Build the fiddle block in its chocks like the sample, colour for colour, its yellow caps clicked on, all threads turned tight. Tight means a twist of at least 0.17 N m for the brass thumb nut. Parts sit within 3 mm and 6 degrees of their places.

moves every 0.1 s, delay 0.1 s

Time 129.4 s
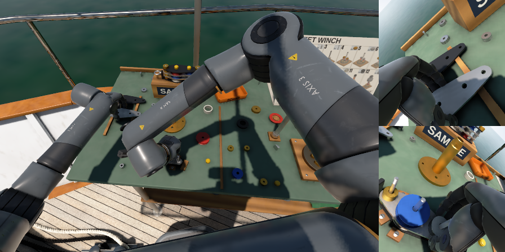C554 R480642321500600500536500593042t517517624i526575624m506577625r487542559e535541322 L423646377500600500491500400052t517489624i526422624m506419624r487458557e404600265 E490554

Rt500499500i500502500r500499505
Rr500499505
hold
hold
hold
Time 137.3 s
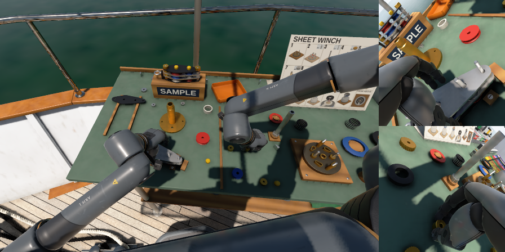C554 R556647332500600500594500533013t517532624i525562625m506562624r486543557e590537312 L471638324499600501463501407068t517496624i527412625m506411625r487460566e403610237 E490554

L497470502500498500500t500491500i500505500m500508500
L492463507500496500500t500495500i500505500m500505500
L481465515500493500500t500495500i500505500m500505500
L470472522500489500500t500496500i500505500m500504500
L463477526499486500500i500504500
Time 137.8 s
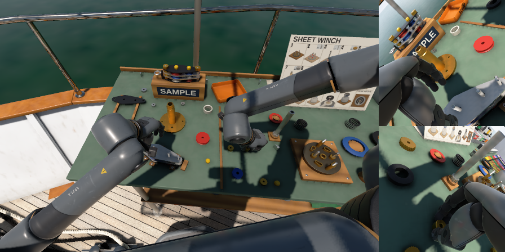C554 R556647332500600500594500533013t517532624i525562625m506562624r486543557e590537312 L467623327499600501469501405055t517489624i527417625m506418625r487460566e402608243 E490554

L462479527500486500500i500502500
L462480527500486500500t500492499i500504500m500505499r500500498
L462480527500486500500t500499500i500501500m500501500r500500501
L462480527501486500500r500500501
L462481527501486500500
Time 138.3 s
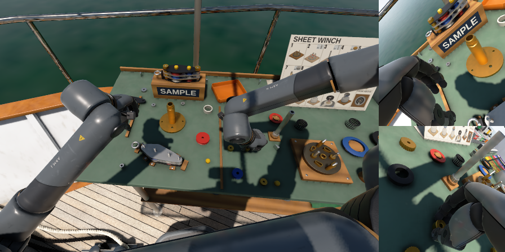C554 R556647332500600500594500533013t517532624i525562625m506562624r486543557e590537312 L447612341500600500494500400043t517482623i526423625m506423624r487460566e400605250 E490554

L463484525500486500500
L467490522500488500500
L478500515501492501500
L488508508501495501500
L495507503
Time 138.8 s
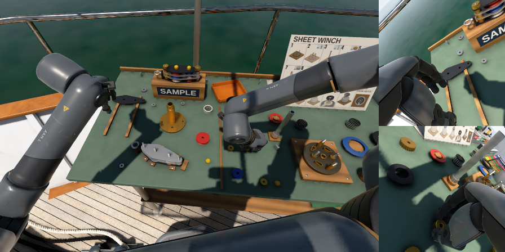C554 R556647332500600500594500533013t517532624i525562625m506562624r486543557e590536312 L430607353500600500516500401046t517485624i526422625m506422625r487460567e399601257 E490554

hold
hold
hold
R500491500 L491500499
R499482500 L480500497
R492472499500498500500 L467501495e486495485
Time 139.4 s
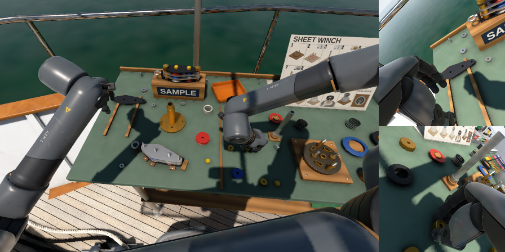C554 R556646332500600500594500533013t517532624i525562625m506562624r486543557e591536311 L427608354500600500517500402046t517485624i526422625m506422625r487460567e398601256 E490554

R483468498500496500500 L458501493500500499500
R466474498500492500500 L450501493
R452484498500488500500e471495517 L449502493
R445489498500486500500e461497521 L451505494
R445489498500486500500 L457509495
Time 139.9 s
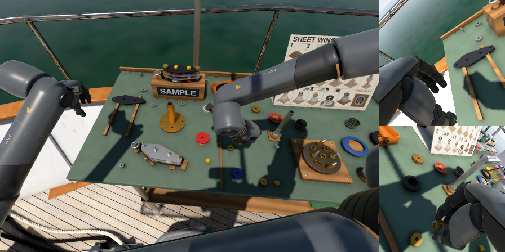C553 R542633332500600500590500544013t517533624i525562625m506562624r486543557e586530313 L405609351500600500517500402046t517485624i526422625m506422625r487460567e391598247 E490554

R446489497500486500500 L471512496
R446489497500486500500 L486513497
R447489497500487500500 L496509499
R446489497500486501500
R445491498500486501500
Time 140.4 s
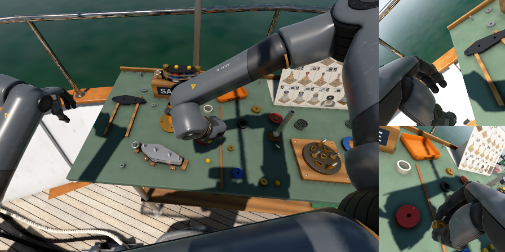C554 R510626330501600500574499567013t517533624i525562625m506562624r486543557e560529322 L391615349500600500517500402046t517485624i526422625m506422625r487460567e389597241 E490554

R445493497500486500500
R445494497500486500500
R445495497500486501500
R444496497500486501500
R445497497500486501500
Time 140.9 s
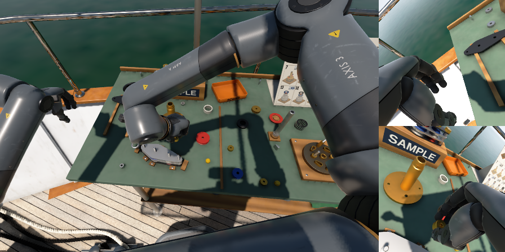C554 R484623329501600500556499583013t517533624i525562625m506562624r486543557e543531322 L392615349500600500517500402046t517485624i526422625m506422625r487460567e389597241 E490554

R449496498500487501500
R454496498500488501500
R470504498500492501500
R486511499501496501500
R497510501
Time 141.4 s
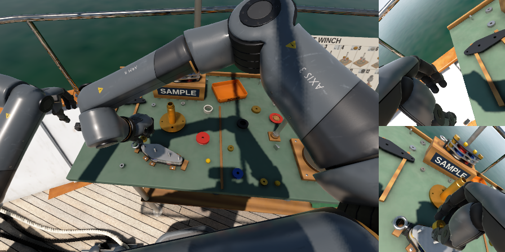C554 R459623328501600500537500593013t517533624i525562625m506562624r486543557e526534319 L392615349500600500517500402046t517485624i526422625m506422625r487460567e390597242 E490554

R500504501
hold
hold
R497506502
R495512504
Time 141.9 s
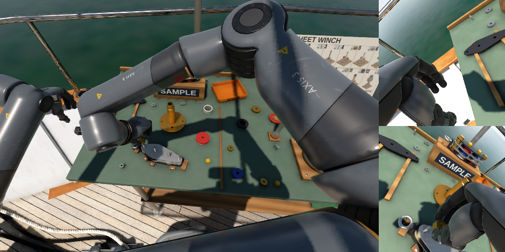C554 R457625328500600501536500593013t517533624i525562625m506562624r486543557e524536319 L392615349500600500517500402046t517485624i526422625m506422625r487460567e389597242 E490554

R497512504
R501507503
R502505501
R501505499
R500504499
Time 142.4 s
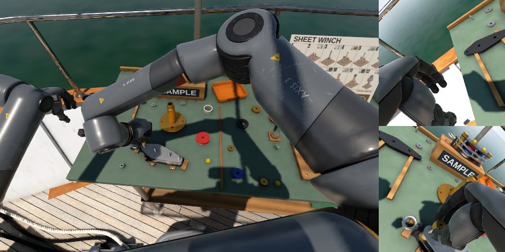C554 R456630330500600501536500593013t517532624i525562625m506562624r486543557e523538318 L392615349500600500517500402046t517485624i526422625m506422625r487460567e389597241 E490554

hold
hold
hold
hold
hold
R500506500
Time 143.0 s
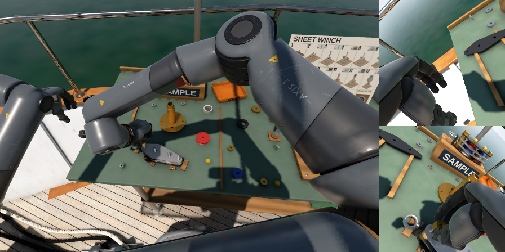C554 R456631330500600501536500593013t517532624i525562625m506562624r486543557e522539318 L392615349500600500517500402046t517485624i526422625m506422625r487460567e389597242 E490554

R500513500
R500515500
R500511501
R500506500
R500502500
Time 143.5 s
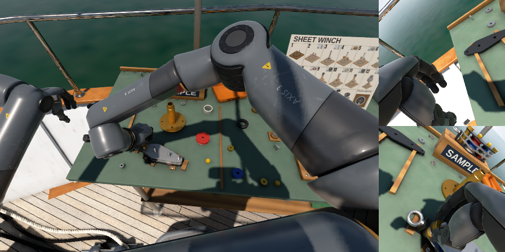C554 R456637330500600501536500593013t517532624i525561625m506562624r486543557e521542318 L392615349500600500517500402046t517485624i526422625m506422625r487460567e389597241 E490554

hold
hold
Rt502509497i500494498m500496498
Rt500501500i500499500m500499500
Rt500499500i500501500m500501500
Rt500499500i500502500m500502500
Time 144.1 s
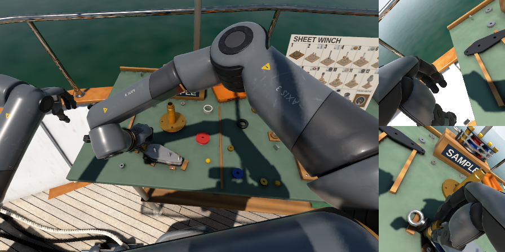C554 R456637330500600501536500593016t517530624i525562625m506563625r486543557e521543318 L392615349500600500517500402046t517485624i526422625m506422625r487460567e389597241 E490554

Rt500499500i500502500m500503500
Rt500498500i500503500m500503500
Rt500492500i501508500m500508500r500499504
Rt500488500i501512500m500512500r500499505
Rt500484500i501515500m500516500r500499505
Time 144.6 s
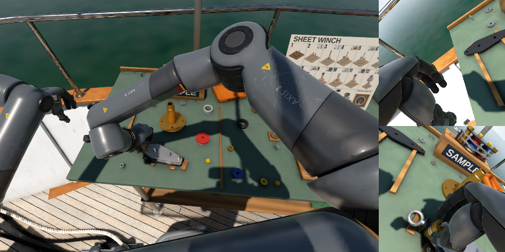C554 R456637330500600501536499593028t517525624i526569625m506570625r487542559e521543318 L392615349500600500517500402046t517485624i526422625m506422625r487460567e389597241 E490554

Ri501511500m500511500r500499505
Rr500499504
Rm500501500r500499503
hold
Rr500500501
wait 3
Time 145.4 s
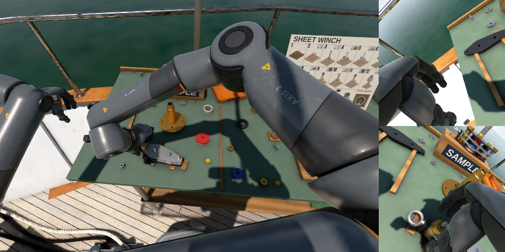C554 R456637330500600501536500593055t516511624i527582625m506583625r487540566e521543318 L392615349500600500517500402046t517485624i526422625m506422625r487460567e389597241 E490554

hold
R502496500
R505488501499501500500
R512479503499502500500t500495500i501505500m500505500
R522473506500504500500
R533475508500506500500
R542483511500507500500
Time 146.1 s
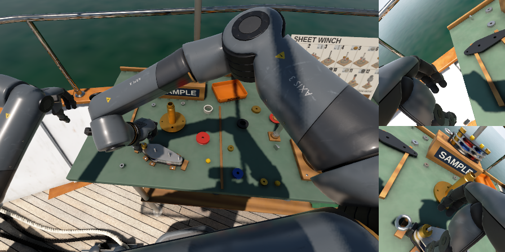C554 R461629331500600500539500592062t516508624i527586625m506586625r487540566e527537320 L392615349500600500517500402046t517485624i526422625m506422625r487460567e390597241 E490554

R547491513500508499500
R548497513500508499500
R548501513500508499500
R548505513500509500500
R548509512500509500500
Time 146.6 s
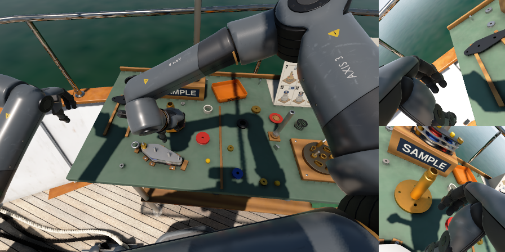C554 R485624337500600500552500586065t516506624i527587625m506587625r487540566e546530322 L392615349500600500517500402046t517485624i526422625m506422625r487460567e389597241 E490554

R547514512500508499500
R543519511500507499500
R535523510500506500500
R526524507500505500500 L499500500
R514521504
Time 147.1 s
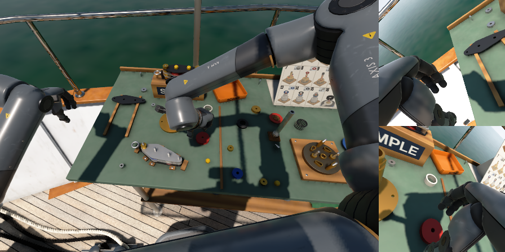C554 R509633343500600500563500578065t516506624i527587625m506587625r487540566e562532322 L392615349500600500517500402046t517485624i526422625m506422625r487460567e389597241 E490554

R505514501
R501506500
hold
R500500499500501500500
R500500500
